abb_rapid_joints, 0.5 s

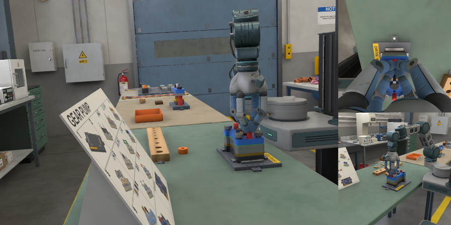R joints 31 -103 30 79 0 72 117, 339 336 970, 0 0 -100, 70 -71 0, 0, tips 0 -9 159, 11 0 159, 0 10 158, -11 0 159. Torso joints 567. Base. Camera 656 1271 1177, -9 -98 -16, -99 10 -6
MoveAbsJ [31.4,-103.4,29.9,78.6,-0.2,71.6,117.5], vmax, fine, tool0;
g_MoveTo 0.2;
Set_thumb [0.0,-9.1,159.0];
Set_index [11.1,0.0,158.6];
Set_middle [0.0,10.2,158.4];
Set_ring [-11.0,0.0,159.0];
Set_torso [566.9];
Set_base [0.0,0.0,0.0];

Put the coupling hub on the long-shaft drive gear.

MoveAbsJ [38.2,-101.1,27.2,81.5,0.2,71.4,108.1], vmax, fine, tool0;
g_MoveTo 0.0;
Set_thumb [0.0,3.6,152.0];
Set_index [-6.6,0.0,148.1];
Set_middle [0.0,-7.7,148.7];
Set_ring [7.7,0.0,148.3];
